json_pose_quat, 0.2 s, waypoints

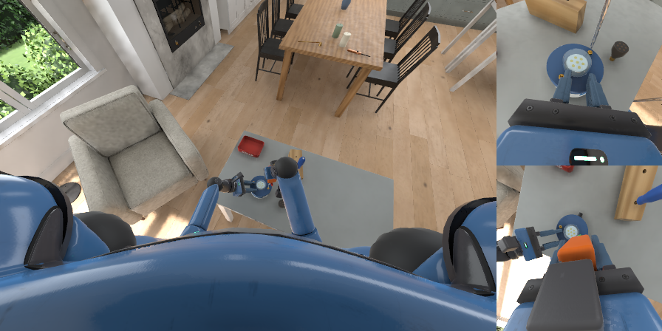R 423 -90 240, 34 8 -94, 24 -97 0, 46. L 415 -8 83, 20 -81 -56, -97 -24 -1, 30. Base. Camera 92 3 932, 47 2 -88, 5 -100 0
{"right": {"position": [0.423, -0.090, 0.240], "rotation": [0.020, -0.977, -0.117, -0.177], "gripper": 0.046}, "left": {"position": [0.415, -0.008, 0.083], "rotation": [0.289, 0.693, -0.545, 0.372], "gripper": 0.030}, "base": [0.000, 0.000, 0.000]}

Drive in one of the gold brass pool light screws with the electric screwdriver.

{"right": {"position": [0.424, -0.089, 0.227], "rotation": [0.021, -0.977, -0.117, -0.177], "gripper": 0.036}, "left": {"position": [0.413, -0.008, 0.074], "rotation": [0.284, 0.697, -0.549, 0.365]}}
